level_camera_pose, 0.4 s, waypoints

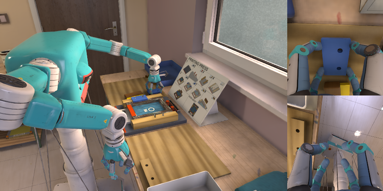R -107 581 536, 0 100 0, -97 0 23, 40, tips 0 -27 123, 27 0 123, 0 27 123, -27 0 123. L 49 680 1313, 0 100 1, 90 1 -43, 74, tips 0 45 123, 41 0 123, 0 -42 123, -43 0 123. Base. Camera 703, -2 48 88, 100 3 0
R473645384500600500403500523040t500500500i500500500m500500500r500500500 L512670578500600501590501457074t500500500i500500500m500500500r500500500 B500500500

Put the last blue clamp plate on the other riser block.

R473645384500600500403500523041t500500499 L513651562500600501590500456059t500489498i483500496m500517497r518500497
